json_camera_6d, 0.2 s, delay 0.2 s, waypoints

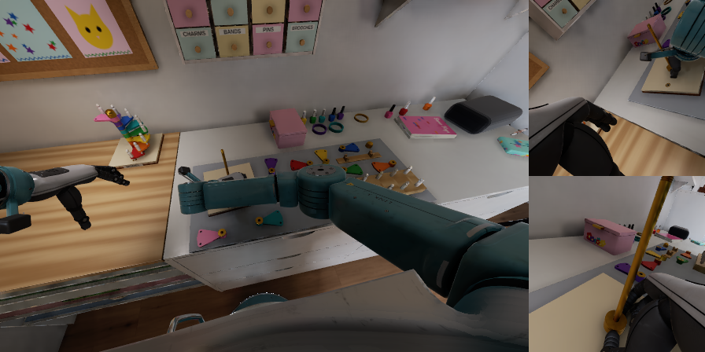R -116 35 629, -20 23 95, 86 -42 28, 12, tips 17 28 106, 18 66 107, 7 45 64. L -372 59 419, 0 62 79, -22 77 -60, 96, tips 15 12 123, 21 -106 124, 4 -106 125. Base. Head -12 52. Camera 538, 0 -62 -79
{"right": {"position": [-0.116, 0.035, 0.629], "rotation": [-0.468, -0.877, 0.112, 0.860, -0.423, 0.285], "gripper": 0.012, "thumb": [0.017, 0.028, 0.106], "index": [0.018, 0.066, 0.107], "middle": [0.007, 0.045, 0.064]}, "left": {"position": [-0.372, 0.059, 0.419], "rotation": [0.975, 0.177, -0.134, -0.222, 0.765, -0.604], "gripper": 0.096, "thumb": [0.015, 0.012, 0.123], "index": [0.021, -0.106, 0.124], "middle": [0.004, -0.106, 0.125]}, "base": [0.000, 0.000, 0.000], "head": [-0.209, 0.906]}

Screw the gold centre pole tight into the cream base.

{"right": {"position": [-0.115, 0.036, 0.629], "rotation": [-0.449, -0.886, 0.117, 0.873, -0.406, 0.270], "gripper": 0.000, "thumb": [0.017, 0.031, 0.105], "index": [0.018, 0.064, 0.106], "middle": [0.007, 0.045, 0.063]}, "left": {"position": [-0.371, 0.059, 0.420], "rotation": [0.975, 0.177, -0.134, -0.222, 0.765, -0.604], "gripper": 0.096, "thumb": [0.015, 0.012, 0.123], "index": [0.021, -0.106, 0.124], "middle": [0.004, -0.106, 0.125]}, "base": [0.000, 0.000, 0.000], "head": [-0.193, 0.896]}
